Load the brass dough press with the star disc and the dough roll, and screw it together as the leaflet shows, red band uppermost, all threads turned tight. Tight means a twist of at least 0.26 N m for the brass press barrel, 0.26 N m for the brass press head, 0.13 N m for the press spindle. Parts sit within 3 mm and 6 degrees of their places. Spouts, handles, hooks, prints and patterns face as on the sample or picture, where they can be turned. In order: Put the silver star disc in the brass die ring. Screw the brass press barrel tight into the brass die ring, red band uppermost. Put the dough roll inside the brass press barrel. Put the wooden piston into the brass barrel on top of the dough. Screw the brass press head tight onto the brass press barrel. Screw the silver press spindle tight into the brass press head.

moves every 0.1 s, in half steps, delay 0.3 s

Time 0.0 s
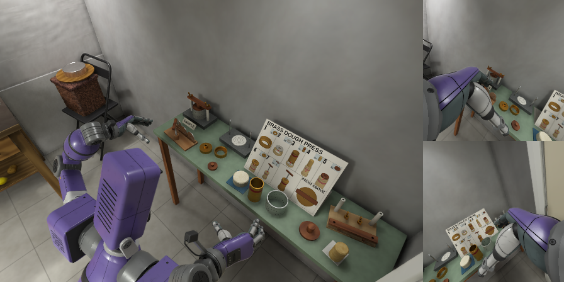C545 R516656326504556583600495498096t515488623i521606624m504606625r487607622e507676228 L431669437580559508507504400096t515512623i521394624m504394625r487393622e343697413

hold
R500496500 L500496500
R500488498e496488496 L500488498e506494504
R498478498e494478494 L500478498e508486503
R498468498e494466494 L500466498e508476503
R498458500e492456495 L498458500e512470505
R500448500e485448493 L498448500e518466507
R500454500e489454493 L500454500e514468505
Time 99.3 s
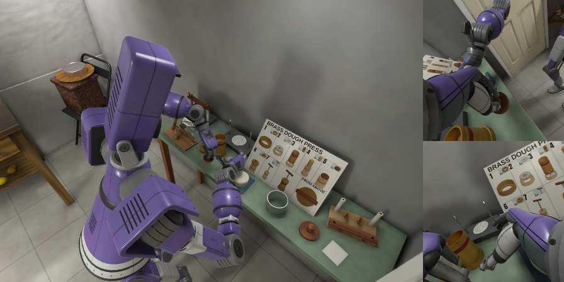C545 R518725451473553580595500532087t515496624i524598625m506598625r490540566e506707329 L492717449500600503438498578008t515468624i524444625m506445625r490457556e408653479

R480514523500518500500 L564460580
L573480573e578494497
L564502558504500500500
L542518535506500500500
L517522515
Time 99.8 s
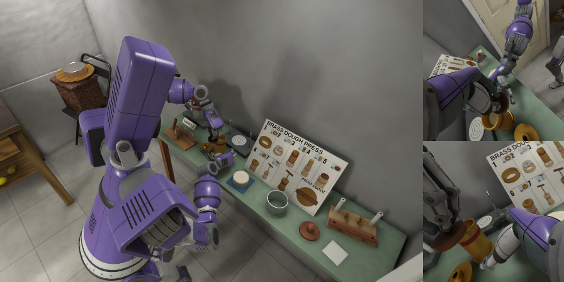C545 R511731460486553583599501516087t515496624i524598625m506598625r490540566e490712341 L504704468500600504438497578008t515468624i524444625m506445625r490457556e419650479

L504512506t500489497
hold
hold
hold
L500500500
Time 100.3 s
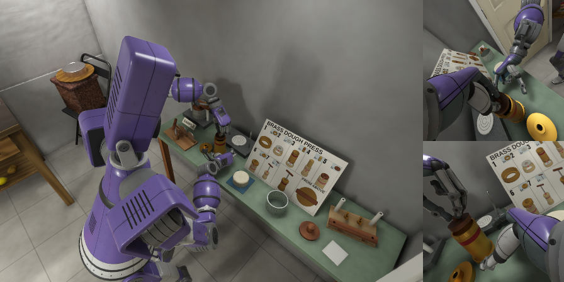C545 R511730460486553583599500516087t515496624i524598625m506598625r490540566e490712341 L509707473500600507438495578008t515468624i524444625m506445625r490457556e426651478

hold
R502500502
hold
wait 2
L500502502500500502500
L498504504500500504500
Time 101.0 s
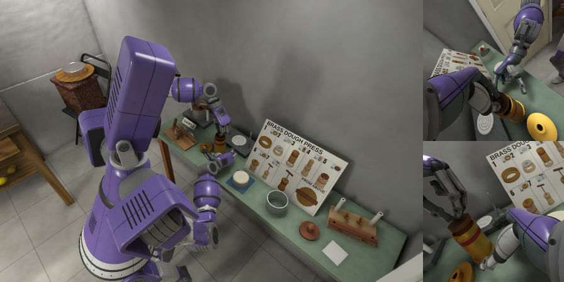C545 R512730460486553583599500516087t515496624i524598625m506598625r490540566e491712341 L509707473500600507438495578008t515468624i524444625m506445625r490457556e425651478

L498506502
L498508502
L500510500
L500510500
L500510500
L500510500
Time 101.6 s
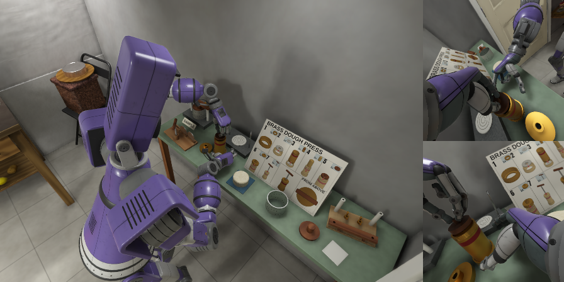C545 R512730460486553583599500516087t515496624i524598625m506598625r490540566e491712341 L509708473498600507438494578008t515468624i524444625m506445625r490457556e426651478

L500510500
L500510500
L500510500t499488497
L500510500
L500510500
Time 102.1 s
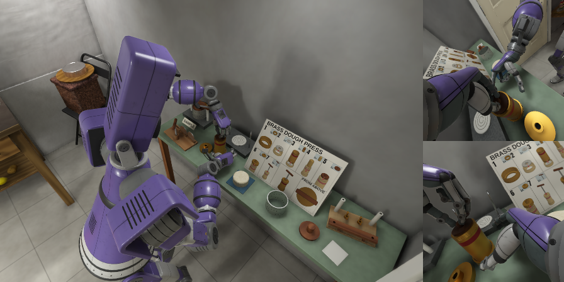C545 R512730460486553583599500516087t515496624i524598625m506598625r490540566e491712341 L509711473498600507438493578008t515468624i524444625m506445625r490457556e426652478

L500512500
L500510500
L500510500
hold
hold
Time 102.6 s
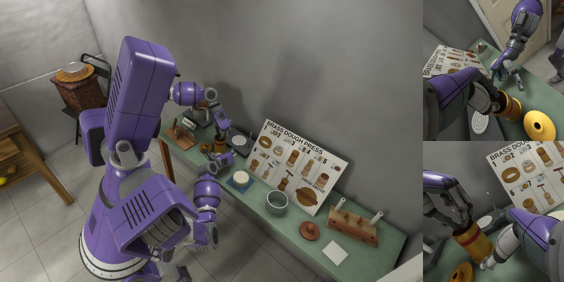C545 R512730460486553583599500516087t515496624i524598625m506598625r490540566e491712341 L509714473498600507438493578008t514468624i524444625m506444625r490457556e427654477

hold
Lt500491498i499504499m500505498
L500498500t500497499i500501499m500502499
L500496500t500501500i500499500m500499500
L500494500t500501500i500498500m500498500
L500492500t500501500i500498500m500498500
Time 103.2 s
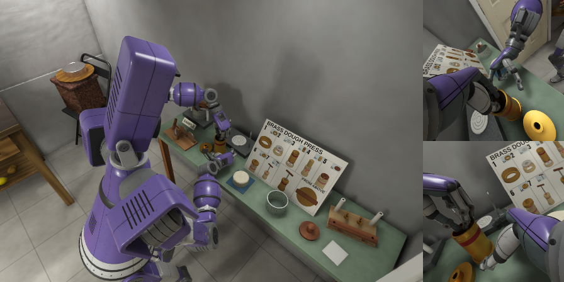C545 R512730460486553583599500516087t515496624i524598625m506598625r490540566e491712341 L509715473498600507438493578009t514468625i524444625m506444625r490457556e427654477

L500486500t500502500i500497500m500498500
L500478500t500505500i500493500m500493500r500501502
L500474500500496500500t501510499i500488500m500487500r500501505
L500482500500468500500t501514499i500484500m500483500r500502506
L500494500500436500500t501516500i500482501m500482500r500502506e457482509
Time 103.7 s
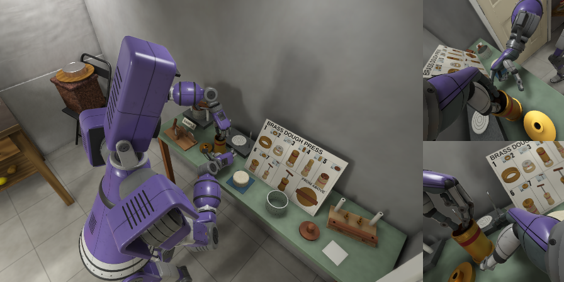C545 R512730460486553583599500516087t515496624i524598625m506598625r490540566e491712341 L509712473498600507438494578014t514471625i524441625m506441625r490457556e427653478

L500500500500416500500t500517500i500482500m500482500r500501505
L500498500500410500500t500518500i500482500m500482500
L500500500498408498500t500518500i500483500m500482500r500500502
L502500500498414498500t500512500i500488500r500500501
L504490504500424498500i500493500
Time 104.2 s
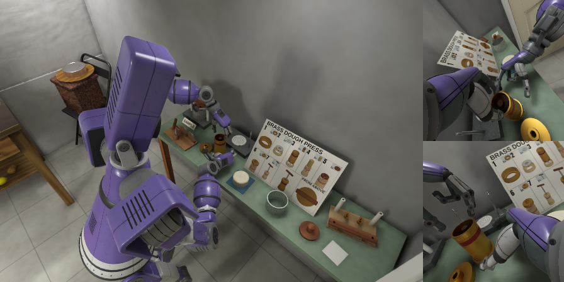C545 R512730460486553583599500516087t515496624i524598625m506598625r490540566e491712341 L509709473495600506410493543061t515492624i524416625m506416625r490460564e417649479

L511472511500440498500
L514466533500454496500e508484501
L514478563498462496500
L491504569500462496500
L447534546500462498500
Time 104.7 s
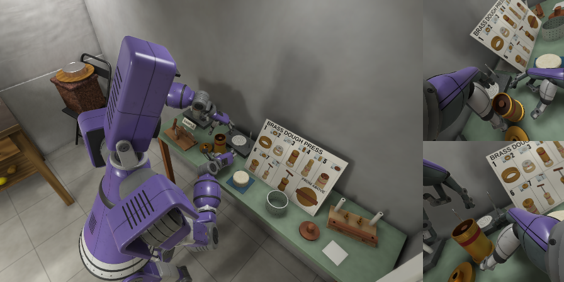C545 R512730460486553583599500516087t515496624i524598625m506598625r490540566e491712341 L510706475494600501402495480091t515507624i524400626m506401625r490460566e416646480

L417558514500460498500
L409570488500460496500
L424580473502462496500
L442592472502462498500
R500502500 L466582478502462498500
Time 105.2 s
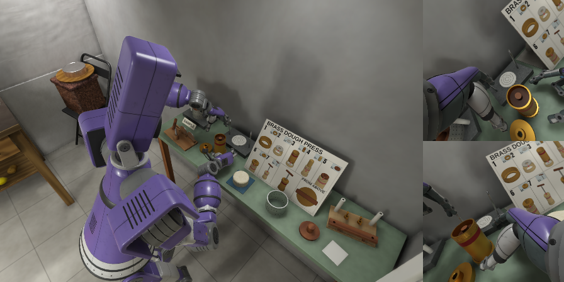C545 R512730460486553583599500516087t515496624i524598625m506598625r490540566e491712341 L500712485497600499415497448091t515507624i524400626m506401625r490460566e405649479

L485562489500460496500e522528499
L496536496500468496500
L500516500
hold
hold
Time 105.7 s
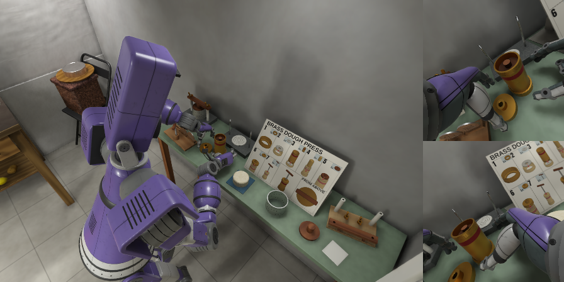C545 R512731460486553583599501516087t515496624i524598625m506598625r490540566e491712341 L490731480500600500437500422091t515507624i524400626m506401625r490460566e405656478

hold
L498506498
L498514498500500502500
L498524498
L500530500
L500534500
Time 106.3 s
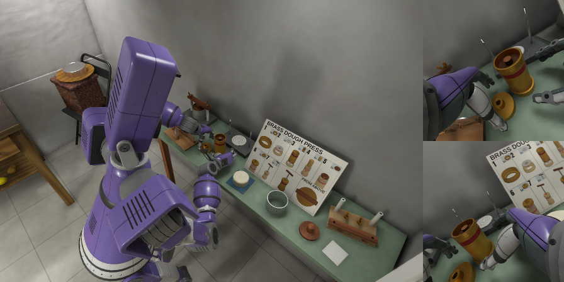C545 R512731460486553583599500516087t515496624i524598625m506598625r490540566e491712341 L489733480500600500440500420091t515507624i524400626m506401625r490460566e406657478

L500536500
L500528498
L500518500
hold
hold
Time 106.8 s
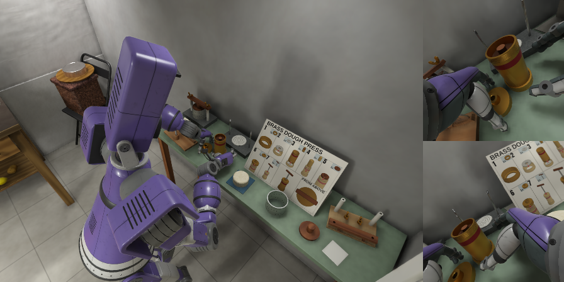C545 R512731460486553583599500516087t515496624i524598625m506598625r490540566e491712341 L489741480500600500440500420091t515507624i524400626m506401625r490460566e408661477

L500500500
hold
Lt500497500i500502500m500503500
Lt500495500i500504500m500505500
Li500504500
Lt500496500i500504500m500505500
Lt500496500i500504500m500505500
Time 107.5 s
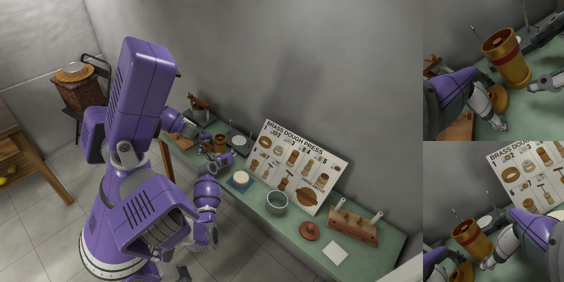C545 R512731460486553583599500516087t515496624i524598625m506598625r490540566e491712341 L489742480500600500440500420086t515504625i524402626m506403625r490460566e408661477

Lt500495500i500504500m500505500
Lt500496500i500504500m500505500
Lt500496500i500504500m500505500
Lt500496500i500504500m501500500
Lt500496500i500504500
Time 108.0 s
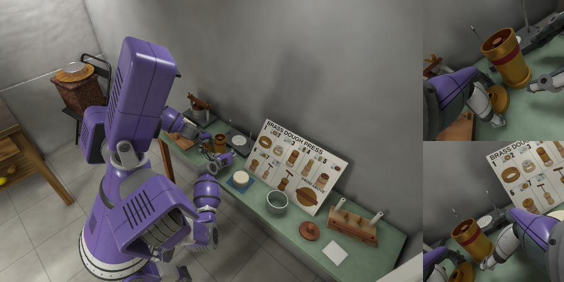C545 R512731460486553583599500516087t515496624i524598625m506598625r490540566e491712341 L489742480500600500440500420073t515497625i524409626m506410625r490460566e408661477

Lt500496500i500504500
Lt500497500i500501500m500502500
Lt500490500i500504500m499506499r500500498
Lt501482499i499508500m499510499r500500497
Lt501479499i499510500m500510499
L500494500t501479498i499511500m500511499r500500497
L500488500i499512500r500500497
L502478500
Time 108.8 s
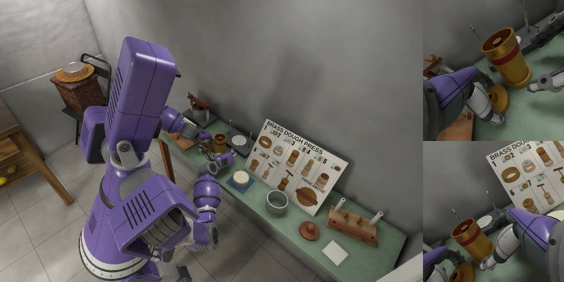C545 R512731460486553583599500516087t515496624i524598625m506598625r490540566e491712341 L489742480500600500440500420065t515492625i524412626m506413625r490460563e408661477

L502472500r500500497
L500468500
L498470500t501479498r500499497
L500474500
L502482500
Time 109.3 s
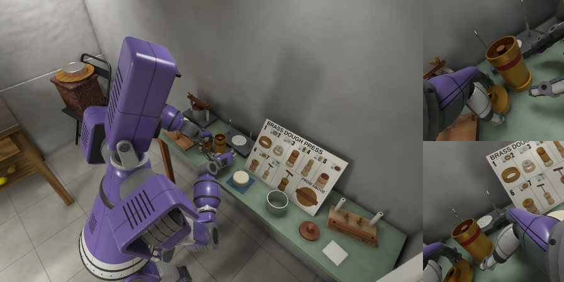C545 R512731460486553583599500516087t515496624i524598625m506598625r490540566e491712341 L489737480500600500440500420064t515492625i524413626m506413625r490460559e406659477

L500490500r500499499
hold
hold
Lr500499499
L500498500500498500500
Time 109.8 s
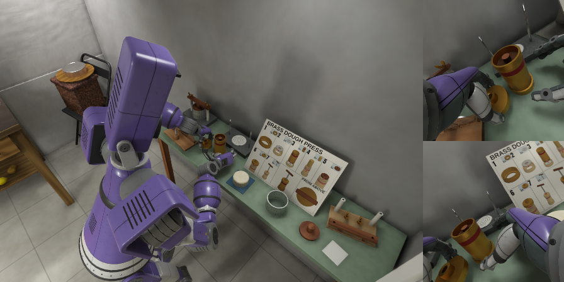C545 R512731460486553583599500516087t515496624i524598625m506598625r490540566e491712341 L489733480500600500440500420064t515492625i524413626m506413625r490458556e405658478

R498500504 L500486498500484500500e510494501
R499502510 L498470496500472500500e516492503
R495504520 L495448492500464500500e514486503
R494508526500502500500 L489432489500462500500e512486503
R492504531e498490530 L485422479500464500500e510482503
R492510531e512486529 L482430469498464500500e516486505
R494506532e518482531 L489432459500464500500e532490504
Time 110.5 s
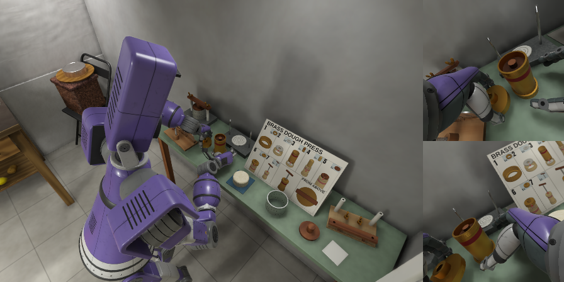C545 R511731463486553583599500516087t515496624i524598625m506598625r490540566e489711345 L488726479500600500457500410064t515492625i523413626m506413625r490457556e408655478

R494506530e516480531 L503438452500462500500e554494500
R495506522e514484523 L529452458498464500500
R499502514e511486515 L556464472498464500500
Re507494508 L574482493498462502500e605494485
R500502502 L581492509500462500500e603478481
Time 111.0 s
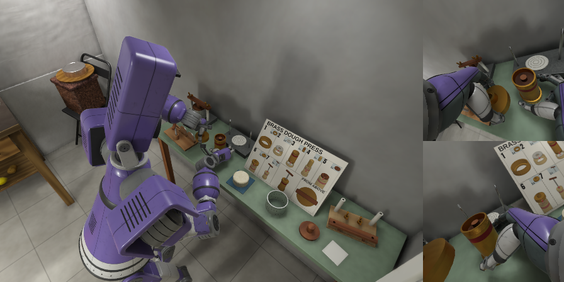C545 R509733471487553584599500515087t515496624i524598625m506598625r490540566e492707352 L486709470501600499488500401064t515492625i523413626m506413625r490457556e418653479

L574508525500464500500e587472480
L564516530500464500500e575476477
L542522525500462498500e557490478
L521520515502466498500e539498483
L504514506502478500500e519500491
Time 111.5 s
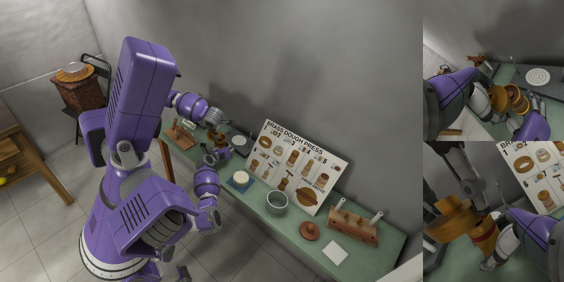C545 R509734472487553584599500515087t515496624i524598625m506598625r490540566e493706353 L504707471501600499520499402064t515492625i523413626m506413625r490457556e442650474

hold
L500498500t500479498m501510499
hold
Rt500503500i500498500m500497500
Rt500506500i500495500m500495500
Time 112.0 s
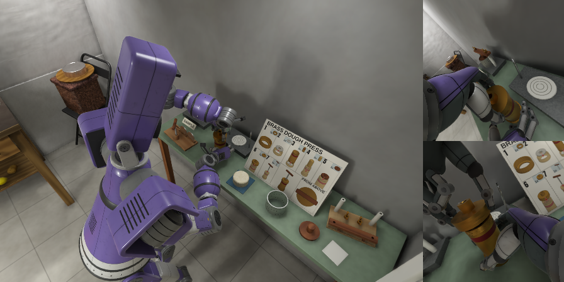C545 R509733472487553584599500515087t515496624i524598625m506598625r490540566e493706353 L508711473502600500540499408064t515492625i523413626m506413625r490457556e447649471

Rm500495500
Rt500505500i500496500m500495500
Rt500505500i500496500m500495500
Rt500505500i500496500m500495500
Rt500505500i500496500m500495500
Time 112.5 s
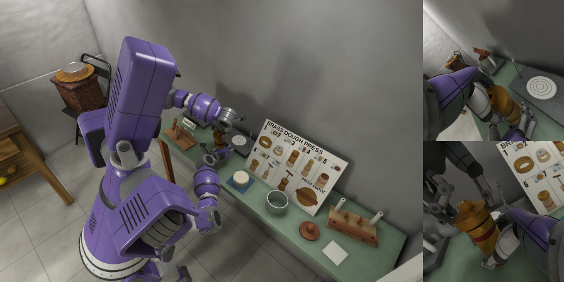C545 R509734472487553584599500516076t515502624i524593626m506593625r490540566e493706353 L509711473502600500539499408064t514492624i524413626m507413625r490457556e447649471

Rt500505500i500496500m500495500
Rt500505500i500495500m500495500
Rt500504500i500496500m500495500
Rt499500500i500495500m500495500 Lt502479498
Ri500495500m501500500
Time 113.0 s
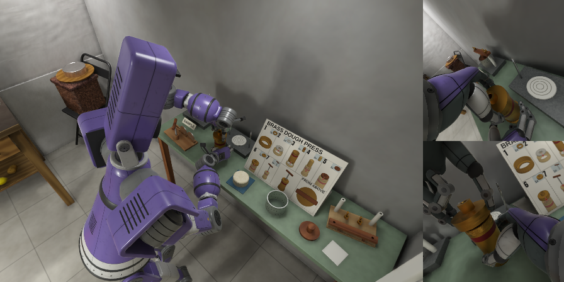C545 R509734472487553584599500516062t515509624i524587626m506585625r490540566e493706353 L508711473502600500539499408064t514492624i524413626m507413625r490457556e447649471

Rt500499500i500495500
Rt500508500i500498500m500496500
Rt501524497i499491499m499489498r500500498
Rt502536492i498484498m499483496r500500497
Rt503538491i498482497m499482495
Rt503538490i498480497m500480495r500500497
Rr500500497
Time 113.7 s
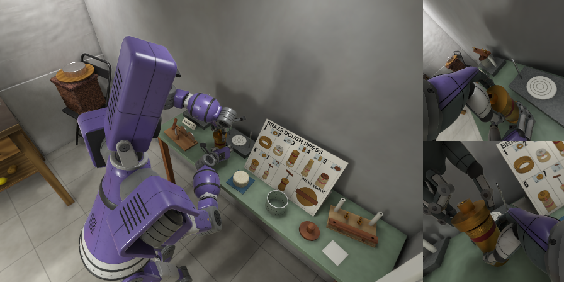C545 R509734472487553584599500516055t515512624i524582625m506582625r490540564e493706353 L508711473502600500539499408064t514492625i524413626m507413625r490457556e447649471

Lt503479498m499511498
Rm499480495r500501497
hold
hold
Rr500501498 L502502500498500500500
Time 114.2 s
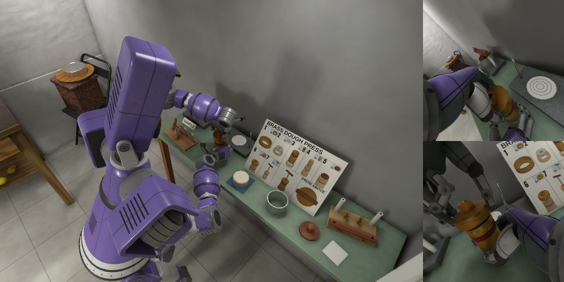C545 R509734472487553584599500516054t515513624i524582625m507582625r490540560e493706353 L508711473502600500539499408064t516492625i524413626m506413625r490457556e447649471

hold
L502504500498500502500
Rr500501499 L500506500
L500510500t500479498m501510499
L500510500
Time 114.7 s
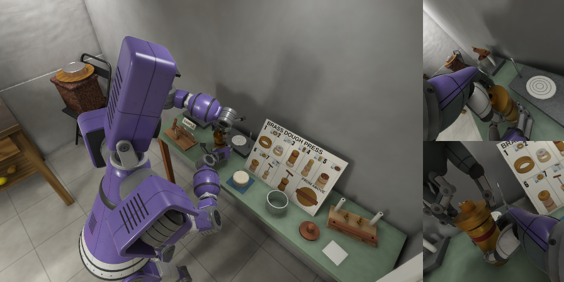C545 R509734472487553584599500516054t515513624i523582625m506582625r490542557e493706353 L509712473501600498540498408064t516492625i523413626m506413625r490457556e448650471

L500508500
L500506500500508500500
L502504500500544498500
L502500500500584498500e442480528
L500500500500610500500
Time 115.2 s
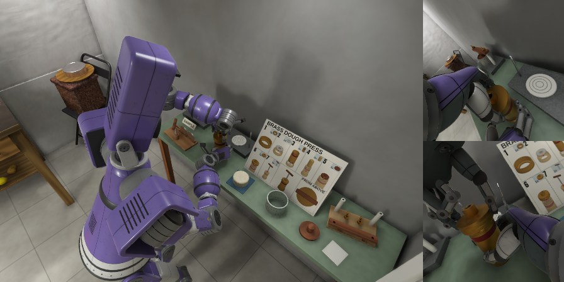C545 R509734472487553584599500516054t515513624i523582625m506581625r490543556e493706353 L509714473500600498538498407064t516492625i524413626m507413625r490457556e448651471

L500500500500614500500
L500500500500616500500e404482527
L502500500498616500500
L502502500498616500500
L500502500498614500500e438476506
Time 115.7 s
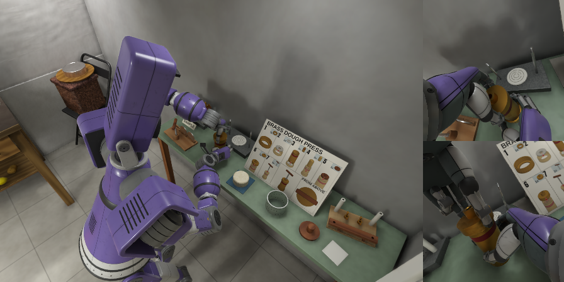C545 R509734472487553584599500516054t515513624i523582625m506582625r490543556e493706353 L509714474499600499452499412064t515492625i524413626m507413625r490457556e428646478

L500502500498598498500
L502500500498580498500
L502500500500572500500
Rt502538490m500480495 L502500500500568500500
L502500500500568500500e520502501
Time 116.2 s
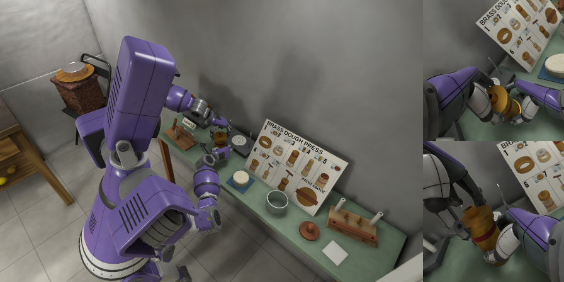C545 R509734472487553584599500516054t515513624i523582625m506582625r490543556e493706353 L509715474499600499401499484064t515493625i524413626m507413625r490457556e415642480

L502500500500570500500
L502500500502574500500
L502500498500586500500
L502500498500600502500e573526487
L502502498500612500500
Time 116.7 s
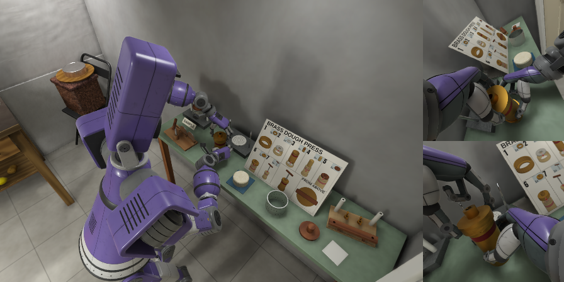C545 R509734472487553584599500516054t515513624i524582625m506582625r490543556e493706353 L509715474499600501410499543064t516493625i524413626m507414625r490457556e419644480

L502502498502616500500
L502502496502620500500t498478498e625514455
L502500496502620502500
L502500498502620502500
L500502498502618502500
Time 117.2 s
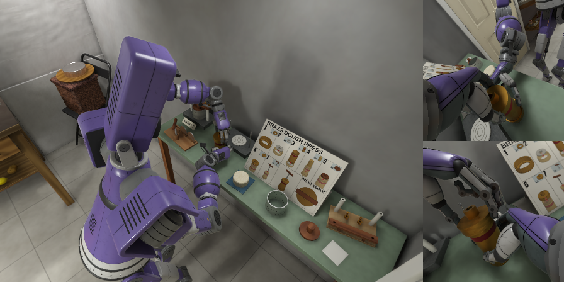C545 R509734472487553584599500515054t515513624i524582625m506582625r490543556e493706353 L509715474502600501482499598064t517493625i524413626m507414625r490457556e442650474

L500500496504618502500
L500500498504610502500e561490452
L502500498502572504500
L502500498502528504500
L500500498502506502500
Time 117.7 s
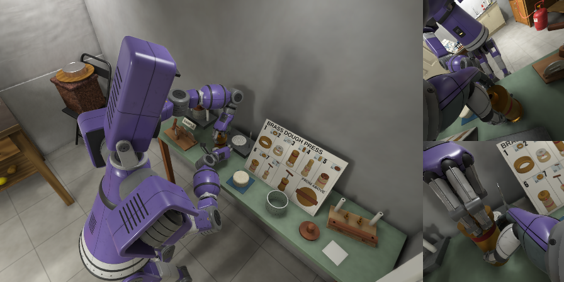C545 R509734472487553584599500515054t515513624i523582625m506582625r490543556e493706353 L509715473503600499574498568064t516493625i524413626m507414625r490457556e465651459

hold
hold
Lt498484499i499508500m500507499
Lt499495500i500503500m500502500
Lt500501500i500499500m500499500
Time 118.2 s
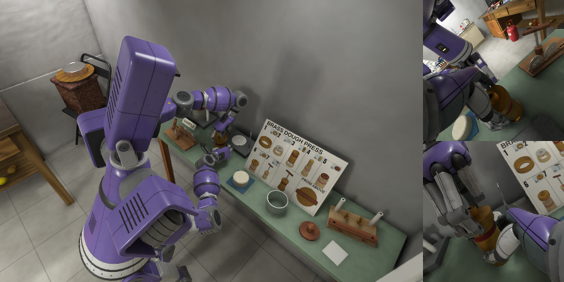C545 R509734472487553584599500515054t515513624i523582625m506582625r490543556e493706353 L509715473502600499581499558065t516493625i524413626m507413625r490457556e467650457

Lt500501500i500499500m500499500
Lt500501500i500498500m500498500
Lt499502500i500498500m500498500
L500500500t499505500i500494500m500494500r500501502
Lt499506500m500494500r500501505
Lr500501506
Lm499498500r500501506
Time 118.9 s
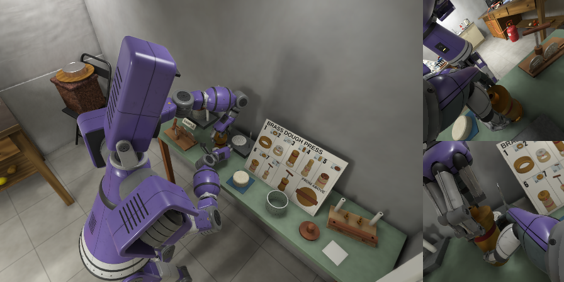C545 R509734472487553584599500515054t515513624i523582625m506582625r490543556e493706353 L509715473502600500582499558072t516497625i524409626m507410625r490458556e467650457

Rt501538490 L500500500500494500500r500501505
L500500500500466500500r500501504
L500502500500434500500
L500502500500406500500
L500502502500392500500e420496564
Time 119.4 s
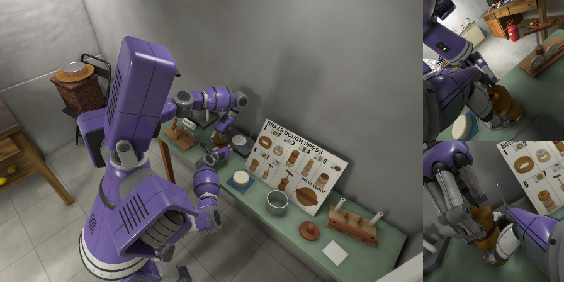C545 R509734472487553584599500515054t515513624i523582625m506582625r490543556e493706353 L509715473501600500576499565081t515502625i524406626m506405625r490460565e467650457

L500498502500386500500
L498498500498382500500
L500498500498382498500e374490557
L500500500498382498500
L500498500498384498500
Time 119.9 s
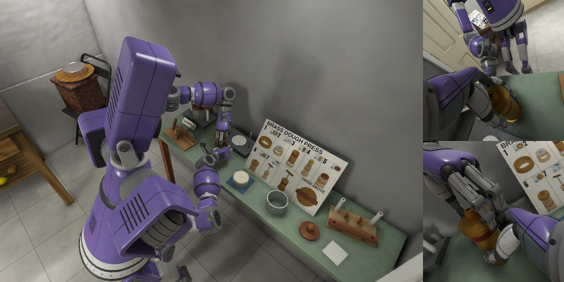C545 R509734472487553584599500515054t515513624i523582625m506582625r490543556e493706353 L509715473500600502494498600081t516502625i524406626m506405625r490460566e446650472

L500500500500388498500e403470523
L500498500500404496500
L500498498500418496500e454458507
L500500500500430498500
L500500500498434498500
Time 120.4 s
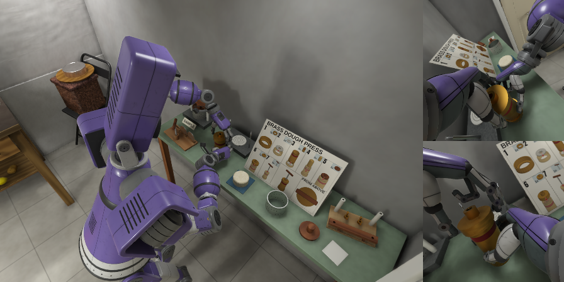C545 R509734472487553584599500515054t515513624i523582625m506582625r490543556e493706353 L509715474499600501413498550081t516502625i524406626m506405625r490460566e421644479

L500502498498436500500e488484501
L500500498498438500500e488510501
L500500500500434500500e488532501
L500500502500420500500e498544498
L500500502502404498500
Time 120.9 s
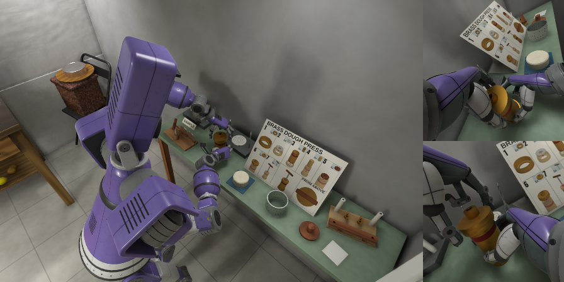C545 R509734472487553584599500515054t515513624i523582625m506582625r490543556e493706353 L509715473499600500400499494081t516502625i524406626m506405625r490460566e417639480

L502498504502402498500
L502500502502408498500
L500500502500436500500
L500500500502470500500
hold
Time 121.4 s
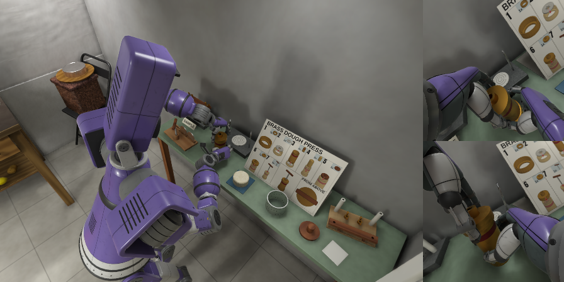C545 R509734472487553584599500515054t515513624i523582625m506582625r490543556e493706353 L509715474500600500433500426081t516502625i524406626m506405625r490460566e422648479

hold
Li499500500m500501500
Lt499496500i499504500m500505500
hold
Lt500496500m500505500
Lt500496500i500503500m500505500
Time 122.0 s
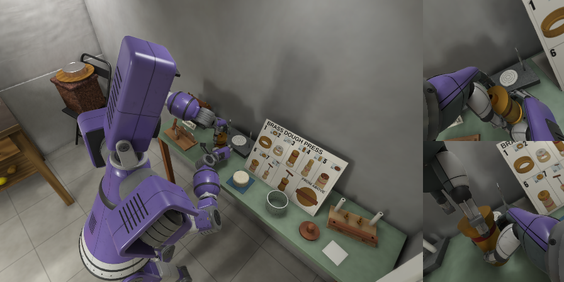C545 R509734472487553584599500515054t515513624i523582625m506582625r490543556e493706353 L509715474500600501443501418079t515501625i524406626m506407625r490460566e425648478

Lt500496500i500503500m500505500
Lt500501500i500503500m500505500
Li500503500m500505500
Li500504500m501500500
Lm500499500
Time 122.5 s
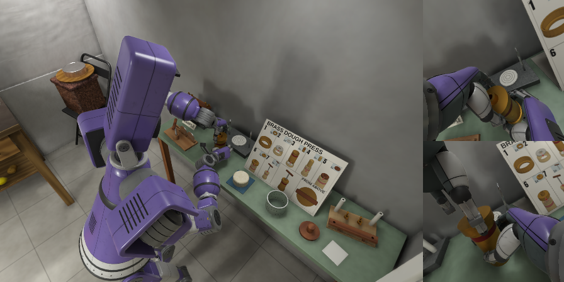C545 R509734472487553584599500515054t515513624i523582625m506582625r490543556e493706353 L509715474500600501443501418069t515498625i523413626m506415626r490460566e425648478

Lt500501500i500504500
Lt500495500i500501499m500504499
Lt501487500i500505500m500508499r500500498
Lt501479499i500509499m500511498r500500497
L500498498500502500500i499510500
L500500500498524500500t501479499i499512499m500512498r500500497
L500500500498554500500m500513498r500500497e462486507
L500500500500578500500
L500500498500592500500m500512498r500500497e454478505
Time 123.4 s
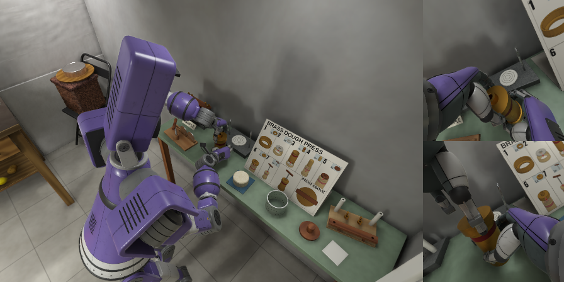C545 R509734472487553584599500515054t515513624i523582625m506581625r490543556e493706353 L509715474500600500439500421064t515495625i523415625m506416625r490460562e424648479

L498500498500594500500
L498500498500584500500
L498500498500574500500t500480499r500499498e498482500
L498500500498568500500
L498500500500568502500
